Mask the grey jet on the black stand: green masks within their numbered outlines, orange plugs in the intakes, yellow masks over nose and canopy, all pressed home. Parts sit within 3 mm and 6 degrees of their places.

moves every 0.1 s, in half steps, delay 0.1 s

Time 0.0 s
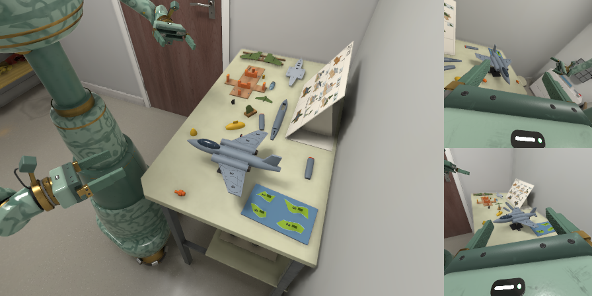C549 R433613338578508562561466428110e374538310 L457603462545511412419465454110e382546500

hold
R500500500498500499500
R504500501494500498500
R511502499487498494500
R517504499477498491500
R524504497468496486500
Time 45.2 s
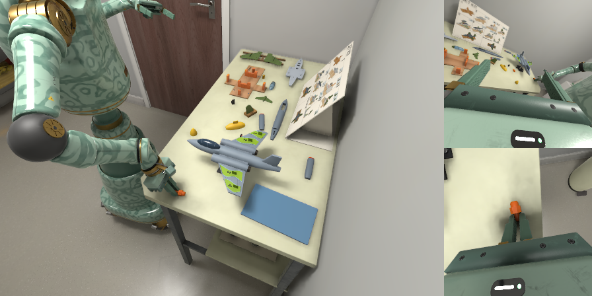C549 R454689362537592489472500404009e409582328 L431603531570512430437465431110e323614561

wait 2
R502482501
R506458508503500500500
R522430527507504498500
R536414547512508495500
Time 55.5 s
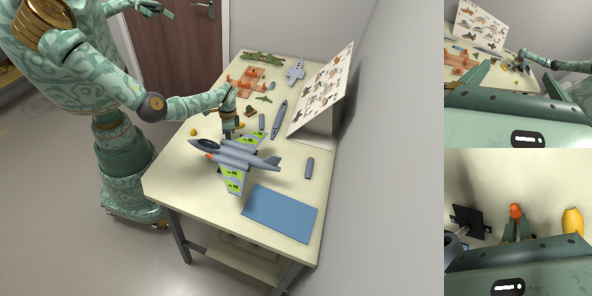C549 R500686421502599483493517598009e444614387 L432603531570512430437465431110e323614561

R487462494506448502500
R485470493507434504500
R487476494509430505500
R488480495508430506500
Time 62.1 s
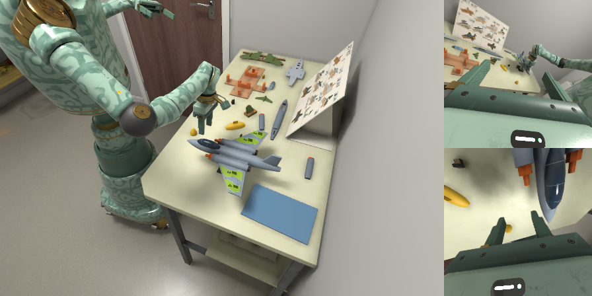C549 R474667424490599493462490408054e441606366 L431603530570512430437465431110e323614561

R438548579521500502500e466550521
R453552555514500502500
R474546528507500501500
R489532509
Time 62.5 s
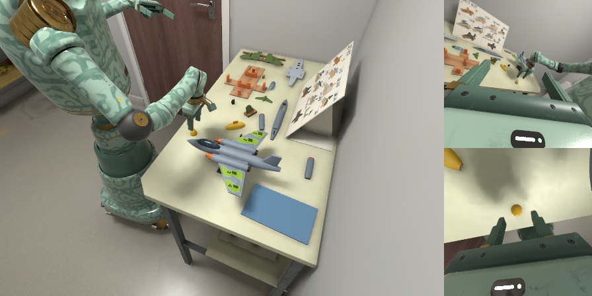C549 R464678436489599504462499408054e436615370 L431603531570512430437465431110e323614561

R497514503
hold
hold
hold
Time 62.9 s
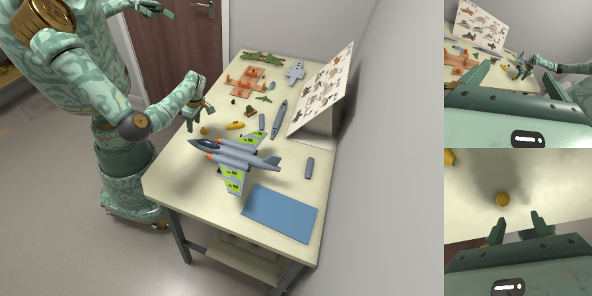C549 R464679436489599504462500408054e435615371 L431603530570512430437465431110e323614561

hold
R513488503
R532478506
R553482511
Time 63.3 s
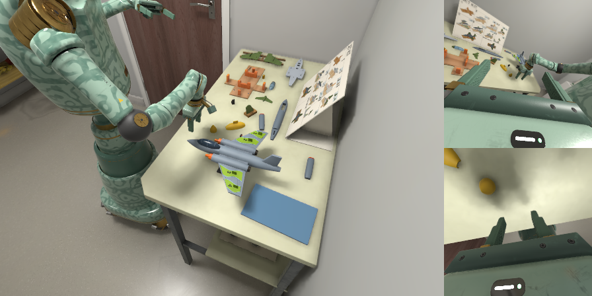C549 R469676437489599504462499408054e437614372 L431603530570512430437465431110e323614561

R566490514503500500500
R552506513
R525520508
R507516504
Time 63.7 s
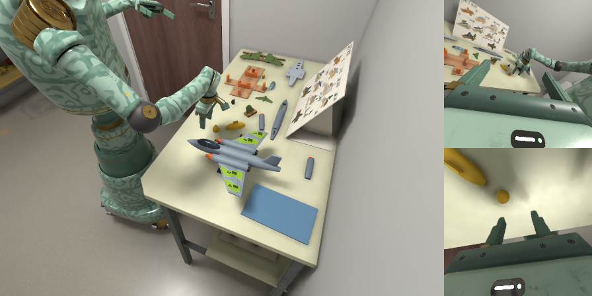C549 R478678440488599505462500408054e441614379 L432603531570512430437465431110e323614561

R500506500
hold
hold
R510490501
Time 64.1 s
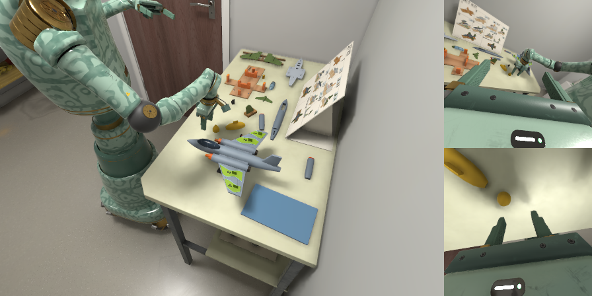C549 R478678440489599505462501408054e441614379 L431603530570512430437465431110e323614561

R523482504
R539484510498500499500
R551494511
R538508508
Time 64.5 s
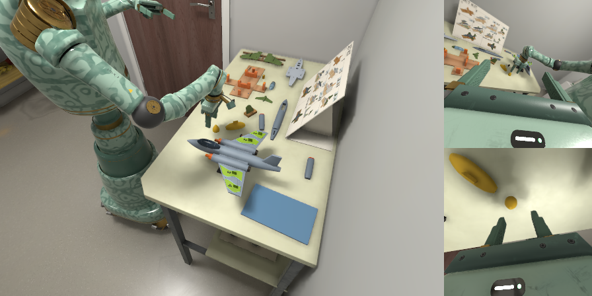C549 R486676441489599505462500408054e445612384 L431603530570512430437465431110e323614561

R517518504
R506512502
hold
R500500500
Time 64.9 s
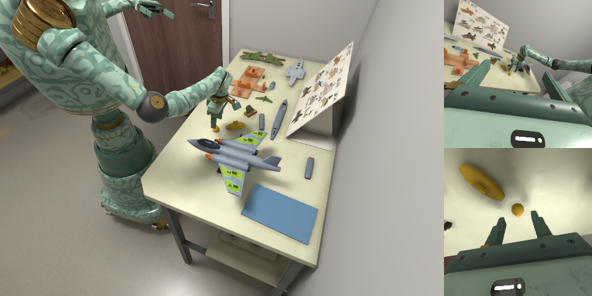C549 R488679442489599505462500408054e445612387 L431603531570512430437465431110e323614561

hold
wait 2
R497518500500500500491
R496538502
R496542502
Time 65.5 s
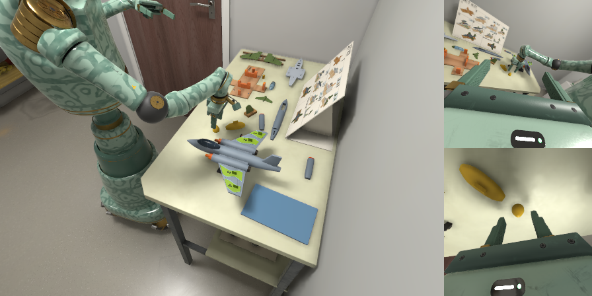C549 R488683442489599505462500408045e444613388 L431603530570512430437465431110e323614561

R496536502
R497520500
hold
R500500500
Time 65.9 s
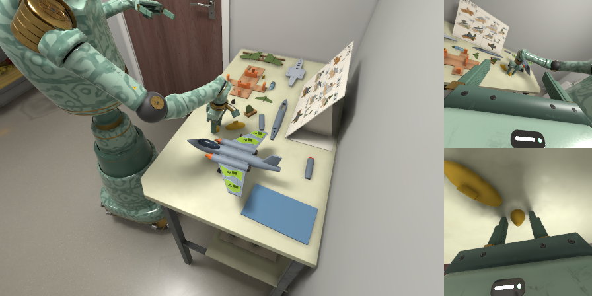C549 R487688442489599505462500408045e443615390 L431603530570512430437465431110e323614561

R500500500500500500460
R500500500500500500460
R500498500500500500464
hold
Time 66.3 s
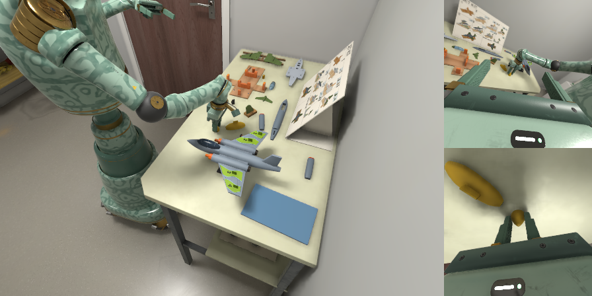C549 R487685443489599505462500408018e444614389 L431603530570512430437465431110e323614561

R500514500500500500506
hold
R502510501
hold
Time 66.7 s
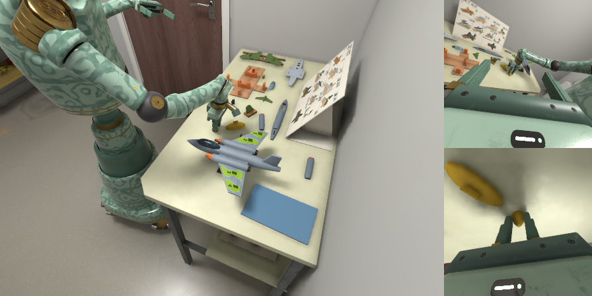C549 R488687443489599505462500408025e444614390 L431603531570512430437465431110e323614561

hold
R500500500500500500529
hold
hold
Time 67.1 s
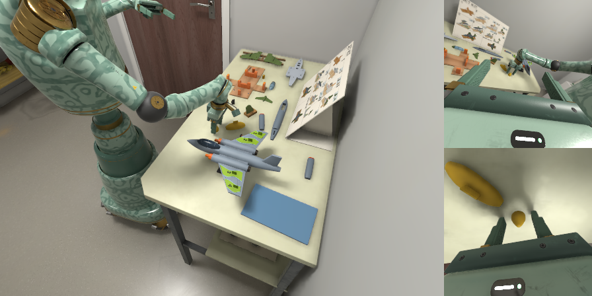C549 R487687443489599505462500408054e444614390 L431603531570512430437465431110e323614561

hold
R500492500
R501480498
R501468498
R501462498
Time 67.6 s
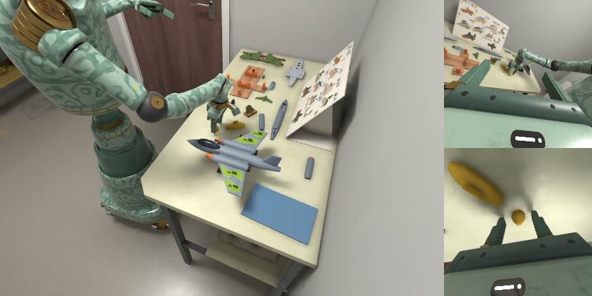C549 R488684443489599505462500408054e444613388 L431603531570512430437465431110e323614561

R503462497
R503466497
R501476498
R500488500
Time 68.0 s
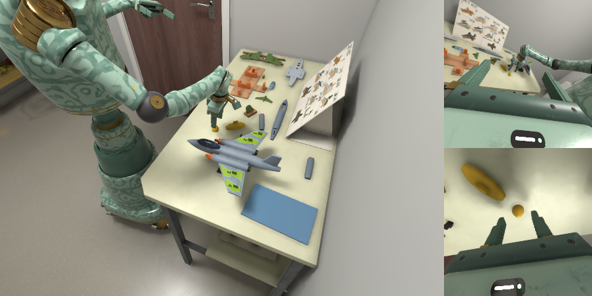C549 R488676442489599505462500408054e446611386 L431603530570512430437465431110e323614561

hold
hold
hold
hold
R496516502500500500497
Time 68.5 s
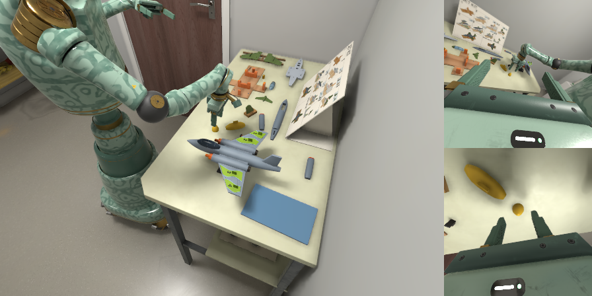C549 R488676442489599505462500408054e446611386 L431603530570512430437465431110e323614561

R492534504500500500491
R492540504
R492538504
R493536502
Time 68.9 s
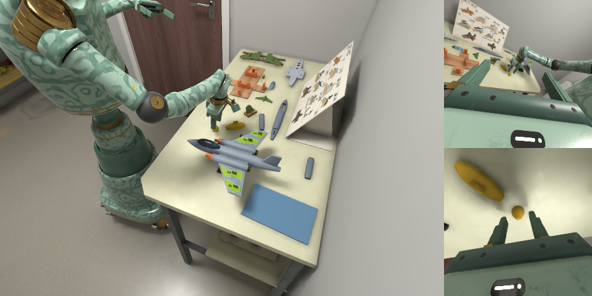C549 R487684443489599505462500408045e444614388 L431603531570512430437465431110e323614561

R497530500
R499518502
hold
hold
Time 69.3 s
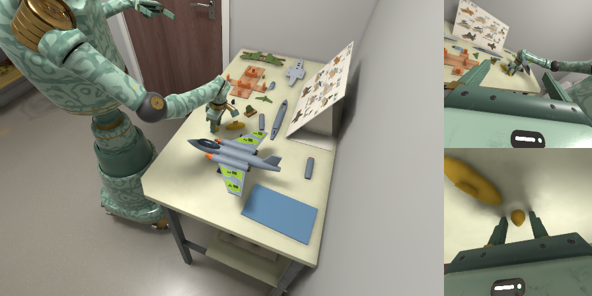C549 R486688443489599505462500408045e443615390 L431603531570512430437465431110e323614561

R498498499500500500460
R498498499500500500460
R500500500500500500469
R500500500
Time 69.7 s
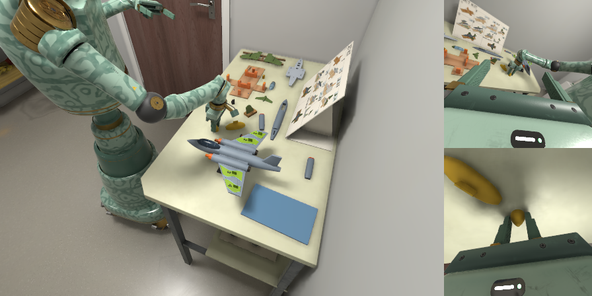C549 R486688443489599505462500408029e443615390 L431603530570512430437465431110e323614561

hold
hold
R498480499
R495458496500500497500
R489440485493500484500
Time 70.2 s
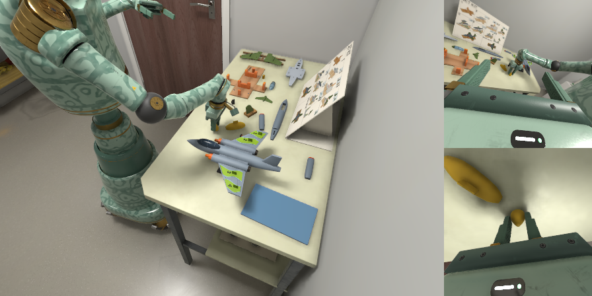C549 R486683443490599505462501408029e443614387 L431603531570512430437465431110e323614561

R479434475484500466500
R469446466479500453500
R461464459476500448500
R459476455476500445500
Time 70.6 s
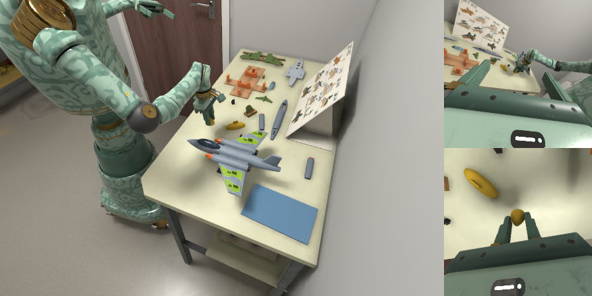C549 R479671435527596489462500407028e439613374 L431603530570512430437465431110e323614561

R461484456475500442500
R460488458475500440500
R460490458474500438500
R469492468479502453500
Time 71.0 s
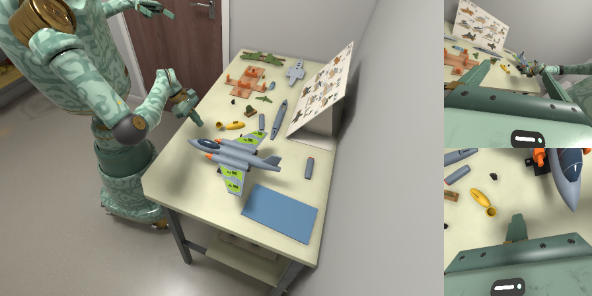C549 R470669425564572474462500407000e429618368 L431603530570512430437465431110e323614561

R485496487490502478500
hold
R500502500498500499500
hold
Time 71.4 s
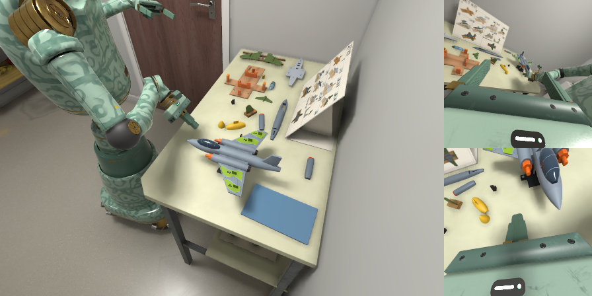C549 R470669425568568472462500408000e427620368 L431603531570512430437465431110e323614561

R498500499
R500500500
R512500510503500505500
R527500520507500514540
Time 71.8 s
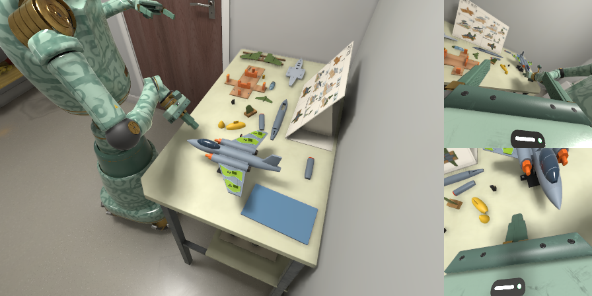C549 R471669426567569472462500408000e427620369 L431603530570512430437465431110e323614561

R542504531511500530540
R550506540518500544540
R552504547523500553520
R548504546525500558500
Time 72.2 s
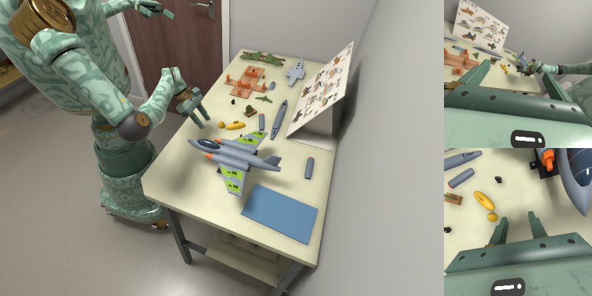C549 R481670434543588481461499408054e437616374 L431603530570512430437465431110e323614561

R548502546526500559500
R548500546526500559500
R545512546524500552500
R540528542521500544500
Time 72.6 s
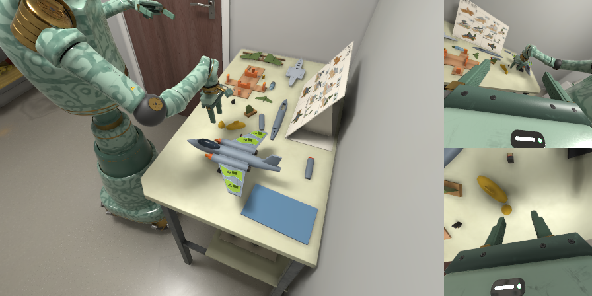C549 R491672444502600498462499408054e447610386 L431603530570512430437465431110e323614561

R525536529514500527500
R508538515507500511500
R497528503
hold
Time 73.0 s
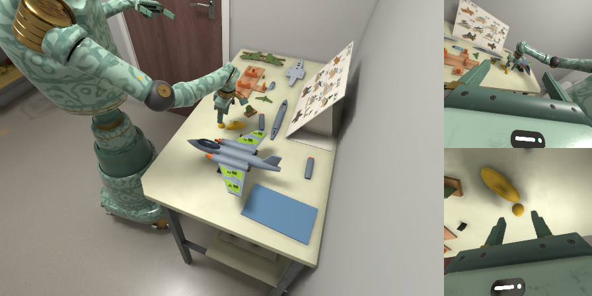C549 R494679448488599505462500408054e449610397 L431603531570512430437465431110e323614561

hold
hold
hold
hold
R499512502500498500497
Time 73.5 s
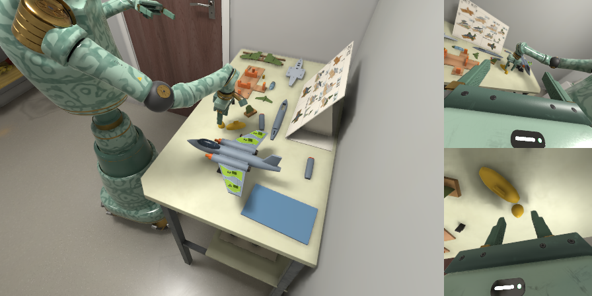C549 R494679448489599505462500408054e449610396 L431603531570512430437465431110e323614561

R497524503
R496530502500500500496
R496532502
R496528502
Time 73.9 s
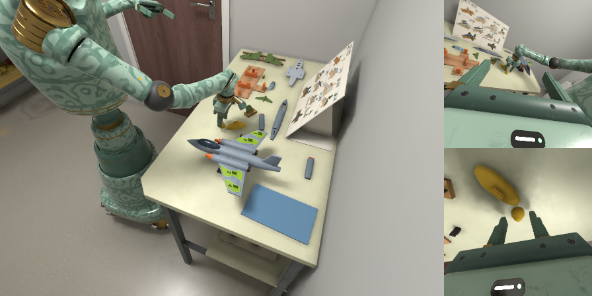C549 R493685449488599505462500407047e447611399 L431603531570512430437465431110e323614561

R497522500
R497512500
R499504502
R500500500
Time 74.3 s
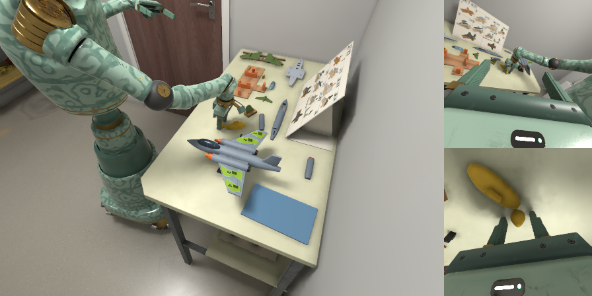C549 R493688449489599505462500407047e447612401 L431603530570512430437465431110e323614561

hold
R500500500498500499496
hold
R498498499500500500496
hold
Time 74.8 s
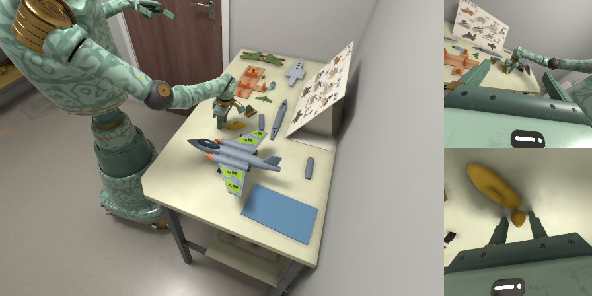C549 R493688449489599504462500407039e447612401 L431603531570512430437465431110e323614561

R500500500500500500496
R500500500
R500498500500500500496
hold
